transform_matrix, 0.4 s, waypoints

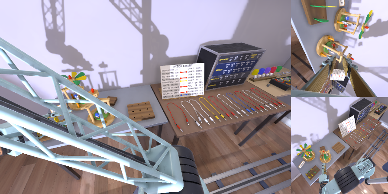R 638 89 237, 27 -89 -38, 35 -28 89, 30. Base. Camera 32 144 721, 48 -60 -64, -78 -62 0
matrix: 0.897 0.353 0.267 0.638 0.373 -0.276 -0.886 0.089 -0.239 0.894 -0.379 0.237; gripper: 0.030
base: 0.000 0.000 0.000

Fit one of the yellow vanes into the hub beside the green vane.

matrix: 0.998 0.030 0.046 0.711 0.053 -0.762 -0.645 0.108 0.015 0.646 -0.763 0.205
